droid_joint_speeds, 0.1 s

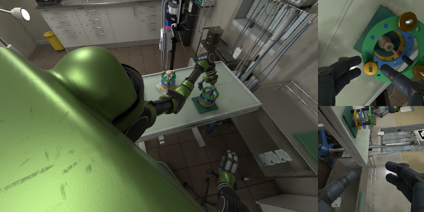R joints -25 -36 144 0 -68 1, 408 -72 198, 90 40 -17, 16 7 99, 49, tips 0 -34 145, 12 33 146, -12 33 146. L joints 13 43 67 42 -109 98, 691 295 168, 0 0 -100, 13 -99 0, 33, tips 0 25 145, 12 -25 147, -12 -24 147. Torso joints 655. Base. Head 52 57. Camera 76 56 812, 34 43 -84, 79 -62 0

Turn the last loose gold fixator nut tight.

[0.00, 0.00, 0.00, 0.00, 0.00, 0.00, 0.61, 0.000, 0.000, 0.000, 0.000, 0.000, 0.000, 0.000, 0.000, 0.000, -0.05, -0.36, 0.63, -0.53, 0.96, 1.74, 0.74, 0.000, 0.000, 0.000, 0.000, 0.000, 0.000, 0.000, 0.000, 0.000, 0.001, 0.000, 0.000, 0.00, 0.00, 0.00]
